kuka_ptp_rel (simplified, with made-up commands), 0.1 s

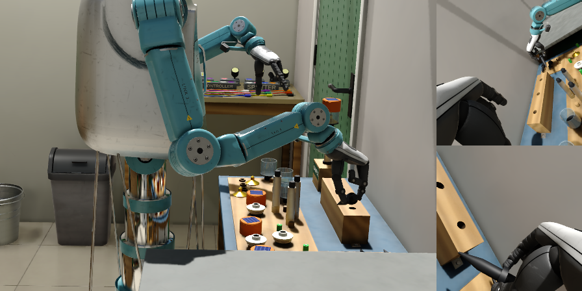R joints 14 19 -20 105 11 -68 5, 490 -204 905, 10 -12 -99, 95 30 6, 13, tips 15 26 124, 15 64 125, 7 45 62. L joints -12 44 25 130 85 -75 -33, 344 293 1063, 17 -20 -97, -60 75 -26, 72, tips 15 12 123, 15 -105 124, 6 -44 74. Torso joints 412. Base. Camera 134 -1652 1404, 3 97 -26, 100 -2 3

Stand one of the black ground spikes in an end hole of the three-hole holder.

R: PTP_REL {A1 2.76, A2 -1.83, A3 -3.03, A4 -2.55, A5 -3.46, A6 -0.70, A7 -0.91}
R: GRIP(0.0)
